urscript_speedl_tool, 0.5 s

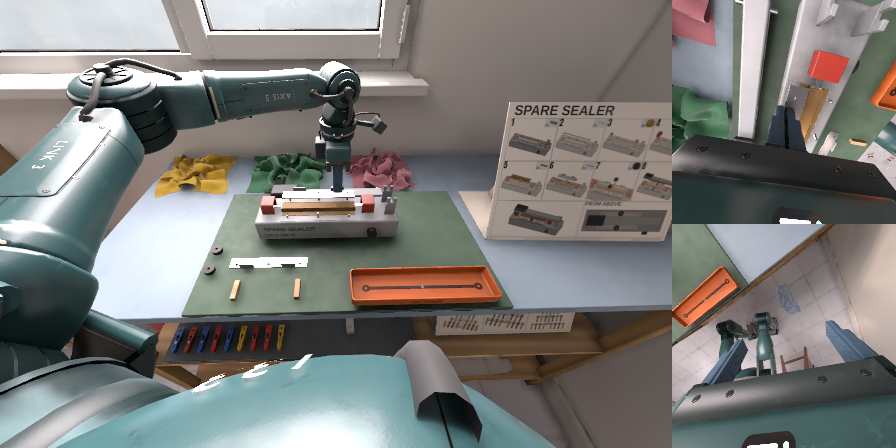R 419 132 106, -1 100 0, 95 1 -31, 110. L 4 331 456, 0 100 0, 2 0 -100, 2. Base. Head 18 45. Camera 437, 0 71 71, 100 0 0

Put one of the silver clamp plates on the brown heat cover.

speedl(in_tool([0.000, 0.000, 0.000, 0.00, 0.00, 0.00]), a=5) # right
rq_move(0) # right
speedl(in_tool([0.000, 0.002, 0.019, 0.00, 0.00, -0.02]), a=5) # left
rq_move(254) # left
set_base([0.000, 0.000, 0.000])
set_head([0.00, 0.00])
